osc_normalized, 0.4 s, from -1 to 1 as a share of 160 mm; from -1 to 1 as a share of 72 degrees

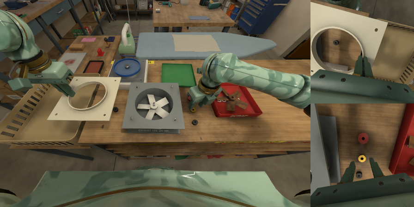R 410 -186 44, 0 0 -100, 30 -95 0, 43. L 404 324 143, 1 0 -100, 1 100 0, 3. Base. Camera 158 0 448, 55 0 -84, 0 -100 0

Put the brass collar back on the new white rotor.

[0.001, 0.002, -0.156, -0.001, 0.003, 0.000, 0.23, 0.000, 0.000, 0.000, 0.000, 0.000, 0.000, 1.00, 0.000, 0.000, 0.000]
